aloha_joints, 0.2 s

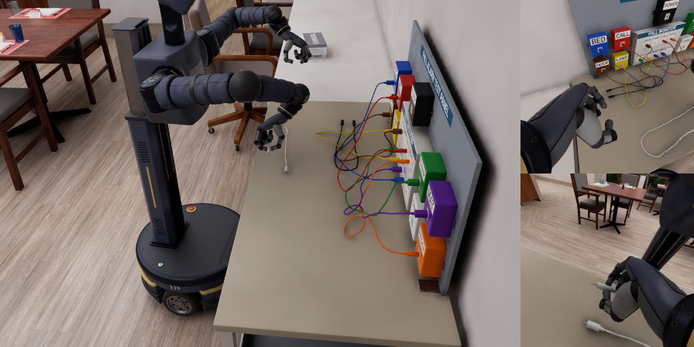R joints 106 16 -121 94 -56 105 67, 413 -172 79, 9 -49 -87, -98 -18 0, 1, tips 17 34 106, 18 56 109, 7 45 62, -10 42 56, -22 41 51. L joints 105 88 -85 132 90 -60 62, 437 251 225, 4 -50 -87, -100 -7 0, 13, tips 17 -27 107, 17 -67 107, 6 -43 74, -10 -40 66, -21 -39 59. Torso joints 597. Base. Camera 732 -1504 941, -21 79 -57, 97 23 -4
[1.824, 1.533, -1.484, 2.301, 1.570, -1.041, 1.088, 0.14, 0.017, -0.027, 0.107, 0.017, -0.067, 0.107, 0.006, -0.043, 0.074, -0.010, -0.040, 0.066, -0.021, -0.039, 0.059, 1.851, 0.283, -2.117, 1.643, -0.971, 1.839, 1.176, 0.01, 0.017, 0.034, 0.106, 0.018, 0.056, 0.109, 0.007, 0.045, 0.062, -0.010, 0.042, 0.056, -0.022, 0.041, 0.051, 0.597, 0.000, 0.000, 0.000]

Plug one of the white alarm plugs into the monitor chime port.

[1.824, 1.537, -1.485, 2.301, 1.573, -1.040, 1.083, 0.14, 0.017, -0.027, 0.107, 0.017, -0.067, 0.107, 0.006, -0.043, 0.074, -0.010, -0.040, 0.066, -0.021, -0.038, 0.059, 1.851, 0.280, -2.116, 1.642, -0.970, 1.839, 1.179, 0.00, 0.018, 0.039, 0.104, 0.019, 0.049, 0.105, 0.007, 0.045, 0.062, -0.010, 0.042, 0.056, -0.021, 0.041, 0.051, 0.597, 0.000, 0.000, 0.017]
